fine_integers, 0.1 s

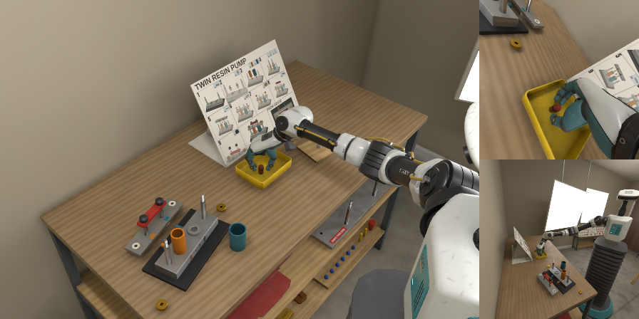R 452 -629 33, 0 0 -100, 99 10 0, 28, tips 15 25 124, 24 69 125, 6 69 125, -10 41 63, -22 39 57. Base. Camera 258 480 1061, 17 -73 -66, -97 -23 0
45160,-62865,3297,21031,23281,-25,2841,1500,2532,12420,2365,6880,12529,574,6865,12528,-968,4067,6316,-2153,3906,5681,0,0,0

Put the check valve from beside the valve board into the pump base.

45144,-62852,4662,21031,23278,-20,2790,1517,2488,12423,2365,6780,12529,571,6881,12525,-968,4067,6516,-2150,3882,5890,7,2,2
